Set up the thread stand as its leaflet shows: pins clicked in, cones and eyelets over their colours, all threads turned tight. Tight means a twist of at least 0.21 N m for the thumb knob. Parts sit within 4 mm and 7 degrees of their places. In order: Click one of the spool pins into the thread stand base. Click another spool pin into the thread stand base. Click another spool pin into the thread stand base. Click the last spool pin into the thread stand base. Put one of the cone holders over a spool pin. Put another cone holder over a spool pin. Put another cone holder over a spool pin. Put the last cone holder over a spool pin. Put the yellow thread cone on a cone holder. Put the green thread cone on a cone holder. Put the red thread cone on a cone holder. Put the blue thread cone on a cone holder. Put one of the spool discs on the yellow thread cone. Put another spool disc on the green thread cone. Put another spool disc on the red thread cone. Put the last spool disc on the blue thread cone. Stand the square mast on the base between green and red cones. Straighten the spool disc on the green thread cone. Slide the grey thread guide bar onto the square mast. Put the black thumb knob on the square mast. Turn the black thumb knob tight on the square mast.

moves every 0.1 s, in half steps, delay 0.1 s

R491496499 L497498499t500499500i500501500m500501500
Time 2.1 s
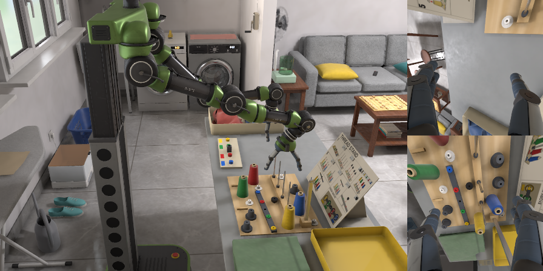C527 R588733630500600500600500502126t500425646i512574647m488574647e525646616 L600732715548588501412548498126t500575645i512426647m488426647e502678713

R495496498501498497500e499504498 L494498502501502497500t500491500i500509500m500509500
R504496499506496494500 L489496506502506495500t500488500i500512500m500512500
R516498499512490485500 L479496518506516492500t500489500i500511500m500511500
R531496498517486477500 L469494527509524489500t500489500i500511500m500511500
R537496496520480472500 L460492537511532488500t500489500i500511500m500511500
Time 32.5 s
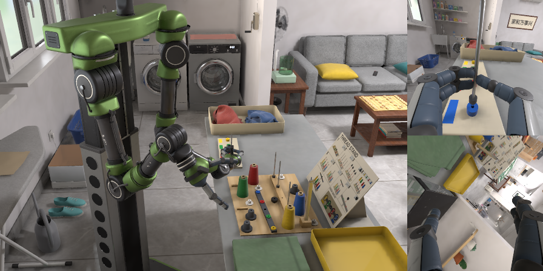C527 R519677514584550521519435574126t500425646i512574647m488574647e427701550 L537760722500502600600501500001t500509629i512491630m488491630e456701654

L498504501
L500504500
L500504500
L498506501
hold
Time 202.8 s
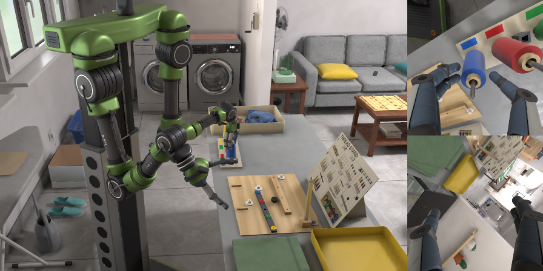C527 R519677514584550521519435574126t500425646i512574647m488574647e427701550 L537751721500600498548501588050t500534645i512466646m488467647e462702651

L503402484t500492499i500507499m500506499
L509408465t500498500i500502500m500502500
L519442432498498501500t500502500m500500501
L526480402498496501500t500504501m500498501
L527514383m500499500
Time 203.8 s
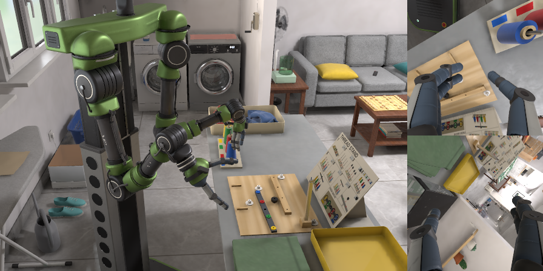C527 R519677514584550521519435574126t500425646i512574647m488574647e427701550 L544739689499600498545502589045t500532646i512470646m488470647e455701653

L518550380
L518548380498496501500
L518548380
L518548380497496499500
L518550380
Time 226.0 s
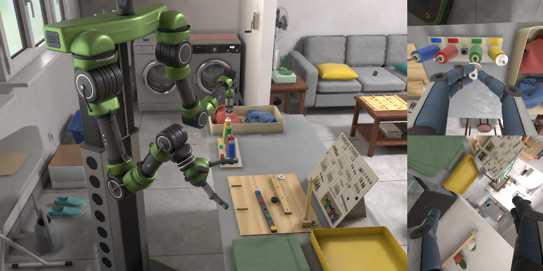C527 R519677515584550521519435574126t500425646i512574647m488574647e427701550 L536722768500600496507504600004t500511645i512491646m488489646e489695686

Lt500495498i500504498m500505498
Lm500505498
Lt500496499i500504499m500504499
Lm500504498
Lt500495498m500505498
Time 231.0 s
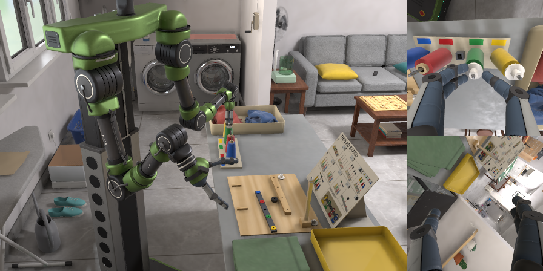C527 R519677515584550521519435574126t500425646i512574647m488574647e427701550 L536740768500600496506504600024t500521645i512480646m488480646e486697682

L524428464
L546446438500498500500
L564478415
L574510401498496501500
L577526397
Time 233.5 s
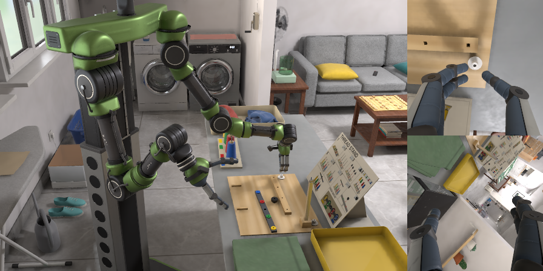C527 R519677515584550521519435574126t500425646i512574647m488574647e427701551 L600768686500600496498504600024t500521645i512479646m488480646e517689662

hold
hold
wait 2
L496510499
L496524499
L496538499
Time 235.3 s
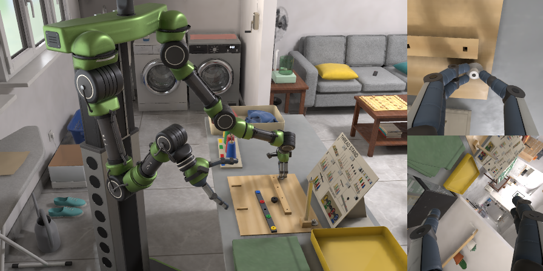C527 R519677515584550521519435574126t500425646i512574647m488574647e427701551 L600778686500600496498504600014t500515645i512482646m488483646e521686662

Li500504500
Li500504500m500504500
Lt500497499i500503499m500503499
Lt500495498i500503498m500504498
Lt500494497i500504498m500505498
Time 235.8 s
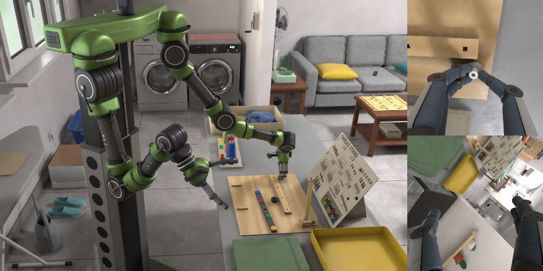C527 R519677515584550521519435574126t500425646i512574647m488574647e427701551 L600778686500600496498504600008t500513645i512487646m488488646e521686662

Lt500494498i500504499
Lt500494498i500505499m500505498
Lt500494498m500506498
Lt500493497i500506498
Lt500492497m500507498
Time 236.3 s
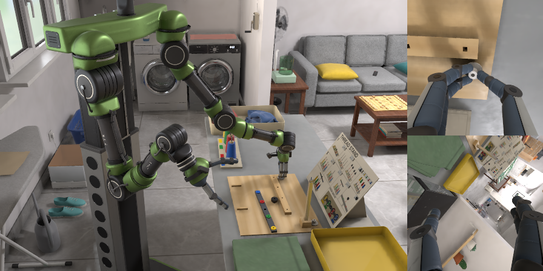C527 R519677515584550521519435574126t500425646i512574647m488574647e427701551 L600778686500600496498504600005t500511644i512488646m488489646e521686662

Li500507497m500507497
Lt500491496i500508497m500508497
L498498501
Lt500489496i500509497m500509497
Lt500489495i500510496
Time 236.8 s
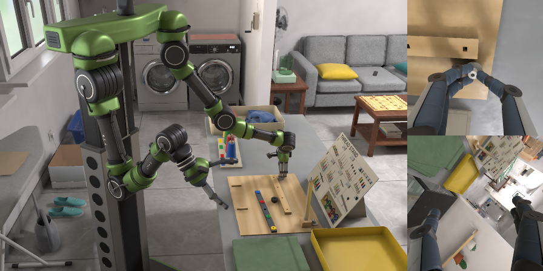C527 R519677515584550521519435574126t500425646i512574647m488574647e427701551 L600778686500600496498504600003t500510644i512488646m488490645e522686662

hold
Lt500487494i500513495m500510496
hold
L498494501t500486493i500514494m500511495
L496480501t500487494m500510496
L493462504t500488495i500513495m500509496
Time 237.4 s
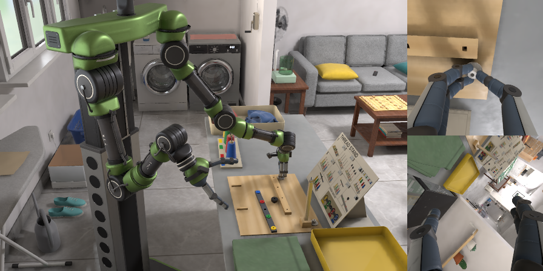C527 R519677515584550521519435574126t500425646i512574647m488574647e427701551 L600778686500600496498504600002t500509643i512488646m488492645e522686662

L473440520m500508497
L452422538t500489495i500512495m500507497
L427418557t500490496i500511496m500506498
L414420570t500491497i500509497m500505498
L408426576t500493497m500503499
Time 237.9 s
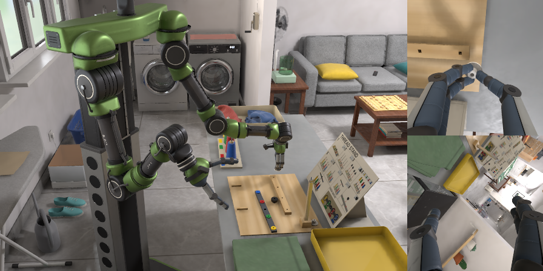C527 R519677514584550521519435574126t500425646i512574647m488574647e427701551 L594766692501600496498504600001t500509644i512488646m488493645e510693663

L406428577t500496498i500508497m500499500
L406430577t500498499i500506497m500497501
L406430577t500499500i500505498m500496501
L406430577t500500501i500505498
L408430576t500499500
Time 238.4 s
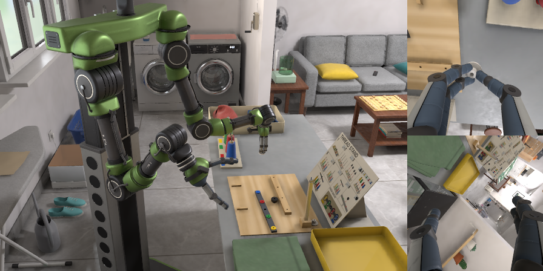C527 R519677515584550521519435574126t500425646i512574647m488574647e427701550 L574750709501600496498504600002t500509644i512487647m488493645e492699665

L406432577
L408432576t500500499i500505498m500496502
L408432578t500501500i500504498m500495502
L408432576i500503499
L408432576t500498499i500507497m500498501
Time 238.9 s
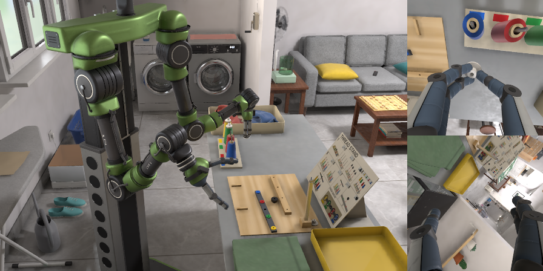C527 R519677514584550521519435574126t500425646i512574647m488574647e427701550 L555735725501600496498504600004t500510644i512487647m488492645e483701666

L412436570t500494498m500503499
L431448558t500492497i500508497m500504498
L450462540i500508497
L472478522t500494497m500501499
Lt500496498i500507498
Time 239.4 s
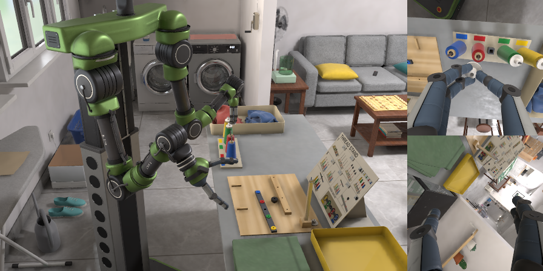C527 R519677515584549521519435574126t500425646i512574647m488574647e427701550 L538723739501600496498504600001t500509644i512487646m488494644e481701669

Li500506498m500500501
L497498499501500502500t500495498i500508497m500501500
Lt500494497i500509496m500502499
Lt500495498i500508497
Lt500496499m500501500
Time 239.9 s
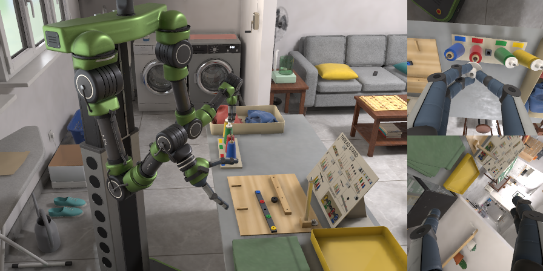C527 R519677514584550521519435574126t500425646i512574647m488574647e427701550 L537722741500600496498504600001t500509644i512487646m488493645e481701670

Lt500494498i500509497m500502500
Lm500502499
Lt500495497i500508497m500501499
Lt500497499i500506498m500499500
Lt500499500i500505499m500498501
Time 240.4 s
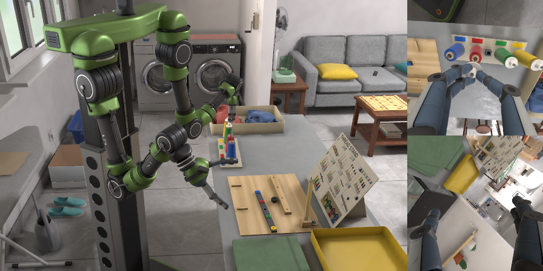C527 R519677515584550521519435574126t500425646i512574647m488574647e427701550 L537722741500600496498504600001t500509644i512487646m488494645e481701670

Lt500497499i500507497m500499500
Lt500496498i500507497m500501500
L498502501t500498499i500505498m500498501
L498514501498500501500
L499530503497500503500t500497499i500506498m500499500
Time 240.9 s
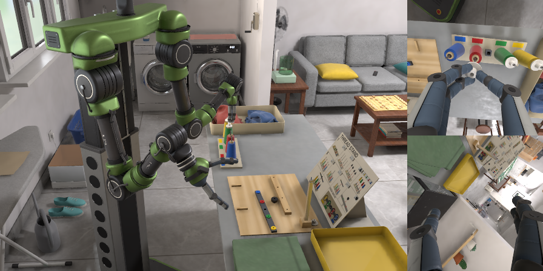C527 R519677515584550521519435574126t500425646i512574647m488574647e427701550 L537722741500600496498504600002t500509644i512487646m488493645e481701670

L499548503496500508500
L499558504496500508500
L499554503498500507500t500496498i500507497
L498542501i500508497m500500501
L497532499t500495498m500501500
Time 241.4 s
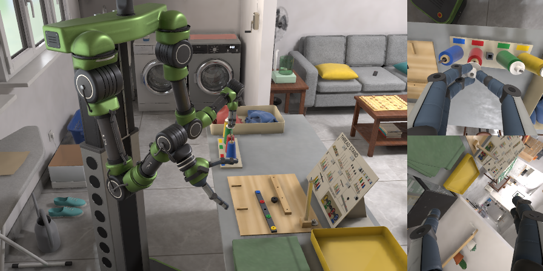C527 R519677515584550521519435574126t500425646i512574647m488574647e427701550 L537732741495600494498506600002t500509644i512487647m488493645e481701669

L497528499t500494497i500509496m500502499
L498526501t500494498i500509497
L498526501t500495498i500508497m500501500
L496526501t500494497i500510496
L498522501i500509497
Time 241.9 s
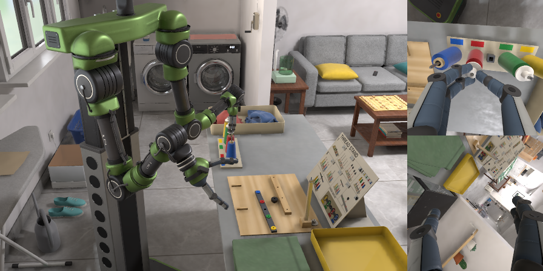C527 R519677514584550521519435574126t500425646i512574647m488574647e427701550 L537739741494600494498506600001t500509644i512487646m488494645e480701668

L497516499t500495498
Li500508497
Lt500496499
Lm500500499
Lt500496499i500507497m500499500
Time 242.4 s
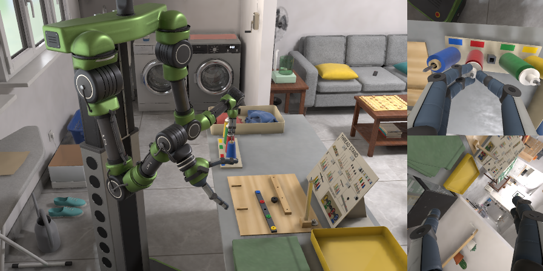C527 R519677514584550521519435574126t500425646i512574647m488574647e427701550 L537742741495600494498506600001t500509644i512487646m488494644e480701668

Lt500497499i500505498
Lt500499499i500502499m500500501
Lt500501500i500499500
Lt500503500i500498500m500498500
Lt500504500i500497500m500496500
Lt500505500i500496500m500495500
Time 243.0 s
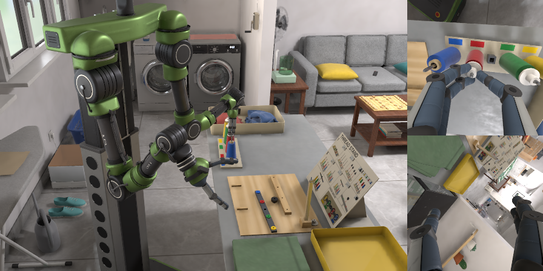C527 R519677514584550521519435574126t500425646i512574647m488574647e427701550 L537742741495600494498506600004t500510644i512484647m488493645e480701668

Lt500510501i500494499m500487501
Li500494500m500485502
Lt500505501m500487502
Lt500502501i500501500m500496501
Lm500501501
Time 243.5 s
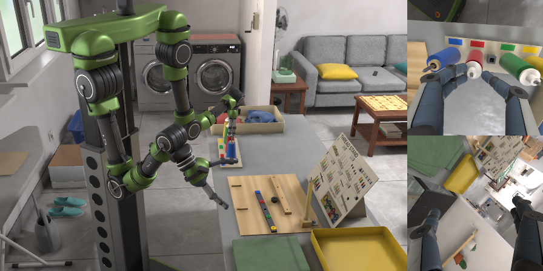C527 R519677515584550521519435574126t500425646i512574647m488574647e427701550 L537742741495600494498506600025t500520645i512477647m488478646e480701668

hold
Lm500502500
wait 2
L498482501t500501500
L499464498500496500500
L515444482501480502500
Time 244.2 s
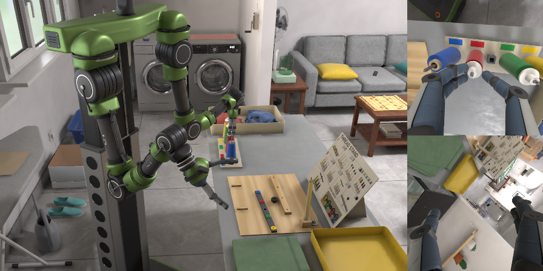C527 R519677515584550521519435574126t500425646i512574647m488574647e427701550 L537741741495600494498506600024t500521645i512479646m488480647e480701668

L535438460501462502500
L554444443503446503500
L563460432504438501500
L570472421511436494500
L572482414518440483500
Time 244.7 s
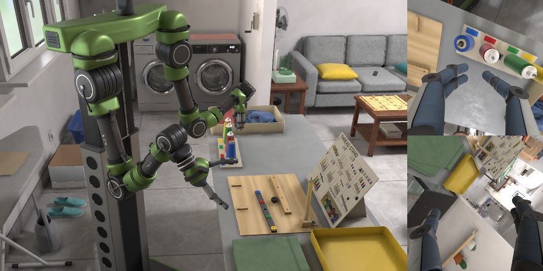C527 R519677514584550521519435574126t500425646i512574647m488574647e427701550 L547730731496600495466503594025t500522645i512480646m488480647e487700670

L572486408523448469500
L570490402525456455500
L571492398520462447500
L570492396514466442500
L570492396503466442500
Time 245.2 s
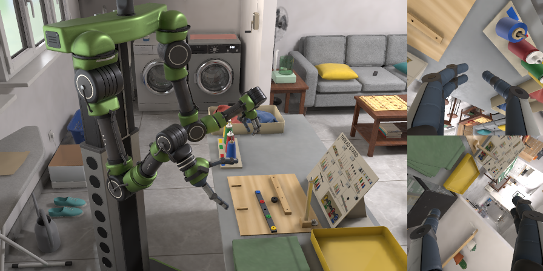C527 R519677514584550521519435574126t500425646i512574647m488574647e427701550 L564728711522597514435504576025t500522645i512480646m488480647e486700664

L568492396494466441500
L566492397482464443500
L563490400473462446500
L558490404464462451500
L555490407458462457500
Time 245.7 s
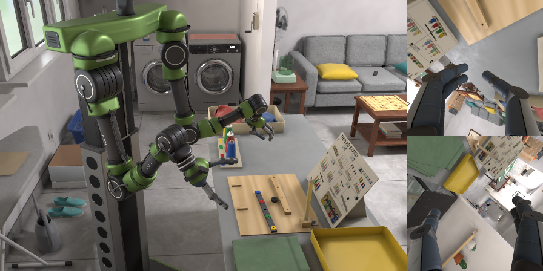C527 R519677514584550521519435574126t500425646i512574647m488574647e427701550 L579726689555582517426539554025t500522645i512480646m488480647e481702658

L552490410452462464500
L549488414447462470500
L546488419443464477500
L544488419442464484500
L545486421440464491500
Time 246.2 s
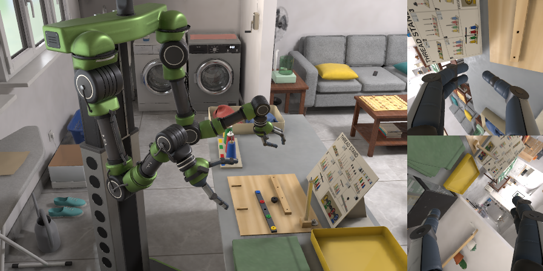C527 R519677514584550521519435574126t500425646i512574647m488574647e427701550 L590724669570571508428569513025t500522645i512480646m488480647e482701657

L542486420439464496500
L542482420439464502500
L540482419442464509500
L541478416443464518500
L542480412445464523500
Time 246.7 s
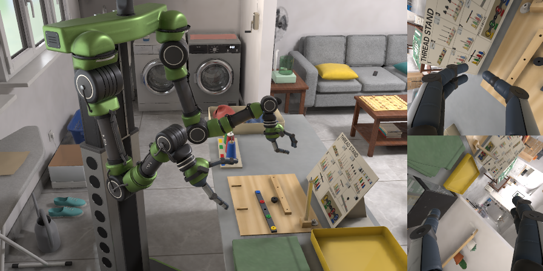C527 R519677514584550521519435574126t500425646i512574647m488574647e427701550 L600721651569573496432563463025t500522645i512480646m488480647e491699657

L543478409450464532500
L541476405456464538500
L541472403462464545500
L539474404471464550500
L538474407481466555500
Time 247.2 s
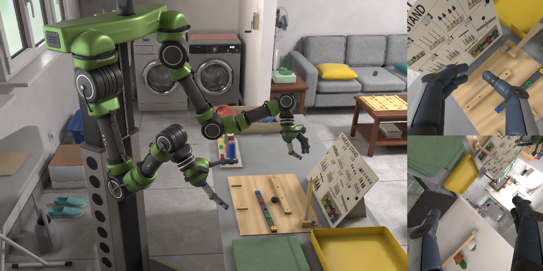C527 R519677514584550521519435574126t500425646i512574647m488574647e427701550 L609716630550586487436526428025t500522645i512480646m488480647e509693655

L536474409491468560500
L535476416502470561500
L532476421510468560500
L525474424517466555500
L518468422521460548500
